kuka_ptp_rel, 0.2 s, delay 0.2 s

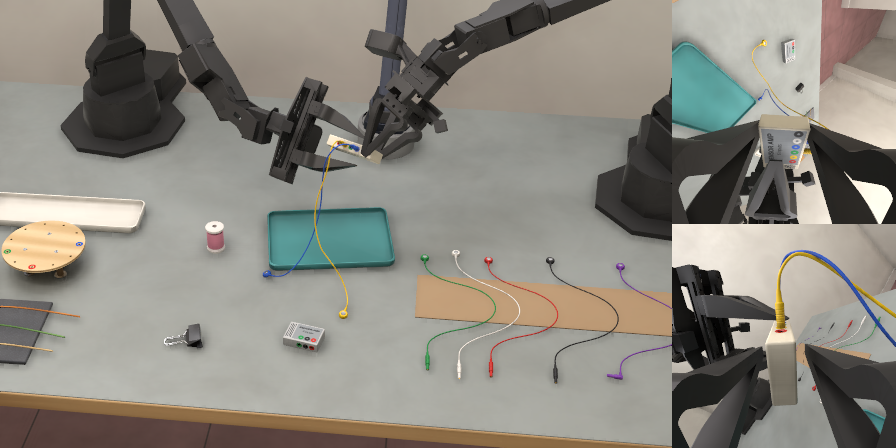R joints 52 16 114 145 42 75, 340 18 202, 26 96 -4, 62 -20 -76, 38. L joints 58 3 101 -12 31 -47, 349 45 212, 47 -55 -69, 74 -18 65, 39. Camera 1563 288 1005, -78 -19 -60, -24 97 1

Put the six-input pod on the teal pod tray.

R: PTP_REL {A1 -2.04, A2 -3.73, A3 5.37, A4 -1.29, A5 2.36, A6 0.00}
L: PTP_REL {A1 0.00, A2 0.07, A3 -0.01, A4 0.00, A5 0.12, A6 0.02}
L: GRIP(29.3)
